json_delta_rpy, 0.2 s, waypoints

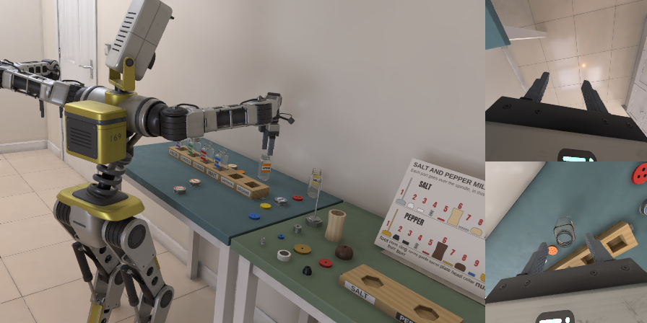R 577 -296 136, 0 0 -100, -72 -69 0, 72. L 215 594 163, 0 0 -100, -74 67 0, 63. Base. Camera -984 -1035 644, 83 45 -32, 50 -86 10

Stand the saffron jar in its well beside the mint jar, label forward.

{"right": {"position": {"x": 0.7, "y": 3.6, "z": -30.5}, "rotation": {"roll": 0.0, "pitch": -0.1, "yaw": 0.5}}, "left": {"rotation": {"roll": 0.0, "pitch": 0.0, "yaw": -0.5}}}
